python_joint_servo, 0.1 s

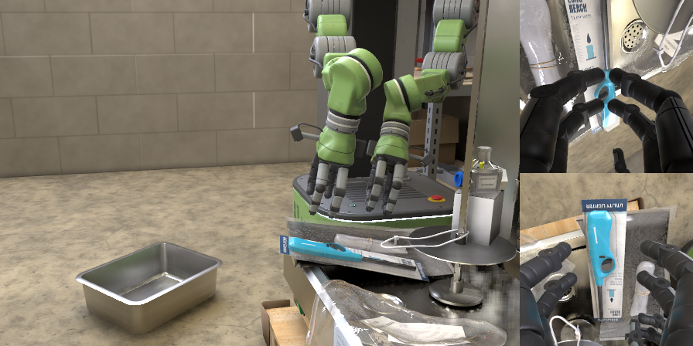R joints 12 20 21 53 33 -127 -136, 531 -343 404, -17 -17 -97, -97 22 13, 68, tips 18 -42 147, 18 42 146, -18 42 146, -18 -42 146. L joints -45 25 -10 76 158 69 12, 506 -209 373, 41 -34 -85, 86 -17 48, 3, tips 18 10 147, 18 -10 147, -18 -10 146, -18 9 146. Torso joints 338. Camera 1512 -662 733, -95 19 -26, 20 98 0
right.servo_j([0.203, 0.354, 0.359, 0.931, 0.576, -2.215, -2.377])
right.gripper.move(0.068)
right.move_thumb(0.018, -0.042, 0.147)
right.move_index(0.018, 0.042, 0.146)
right.move_middle(-0.018, 0.042, 0.146)
right.move_ring(-0.018, -0.042, 0.146)
left.servo_j([-0.785, 0.438, -0.177, 1.323, 2.752, 1.205, 0.207])
left.gripper.move(0.003)
left.move_thumb(0.018, 0.010, 0.147)
left.move_index(0.018, -0.010, 0.147)
left.move_middle(-0.018, -0.010, 0.146)
left.move_ring(-0.018, 0.009, 0.146)
torso.move(0.338)

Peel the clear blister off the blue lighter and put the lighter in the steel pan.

right.servo_j([0.204, 0.352, 0.365, 0.942, 0.589, -2.237, -2.368])
left.servo_j([-0.785, 0.434, -0.171, 1.337, 2.746, 1.224, 0.200])
left.move_index(0.018, -0.010, 0.146)
left.move_ring(-0.018, 0.010, 0.146)
torso.move(0.315)
